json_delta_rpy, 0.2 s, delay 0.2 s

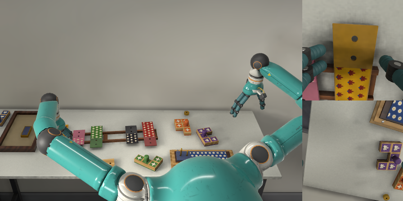R 378 -392 213, 0 1 -100, 0 100 1, 126, tips 0 -75 146, 12 74 147, -12 74 147. L 632 412 31, -1 -3 -100, 24 97 -3, 69, tips 0 44 146, 12 -42 147, -12 -42 147. Base. Camera -578 433 1063, 77 -30 -57, -35 -94 2

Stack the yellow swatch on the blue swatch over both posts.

{"left": {"position": {"x": 0.3, "y": 0.0, "z": -0.9}, "grip": 0.54, "thumb": {"thumb_x": 0.0, "thumb_y": -1.3, "thumb_z": 0.1}, "index": {"index_x": 0.0, "index_y": 1.5, "index_z": 0.1}, "middle": {"middle_x": 0.0, "middle_y": 1.6, "middle_z": 0.1}}}
